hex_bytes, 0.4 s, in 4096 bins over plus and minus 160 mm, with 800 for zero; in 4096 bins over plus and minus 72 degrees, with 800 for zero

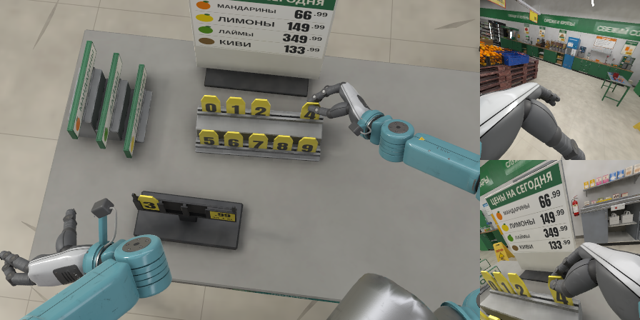R 167 1305 627, -81 57 12, 13 -3 99, 0, tips 15 38 124, 21 52 126, 5 53 125. L -316 982 241, -48 61 63, 79 0 61, 96, tips 15 12 123, 21 -106 124, 4 -106 125. Base. Camera 1440, 0 94 35, 100 0 0

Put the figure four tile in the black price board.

A0E8156967F9800804FFF8008008008008008008007F07FA800800800800800800000800800800800800800800800800800800800
